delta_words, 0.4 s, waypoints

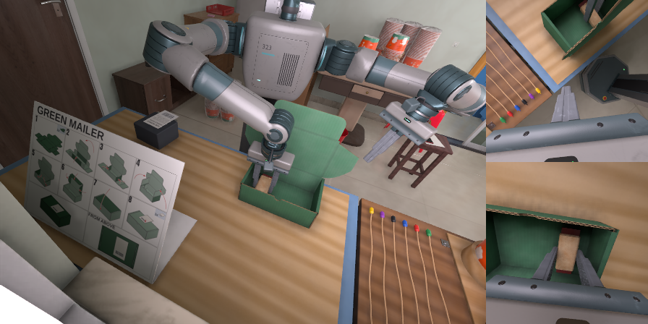R 141 559 511, 4 99 12, -92 0 38, 45. L 453 411 530, -24 97 3, -56 -17 81, 0. Base. Camera 585, 8 67 74, 99 -13 0

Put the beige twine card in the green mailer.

R away 1 cw 1 open 15 L right 0 tipaway 0 B500500500
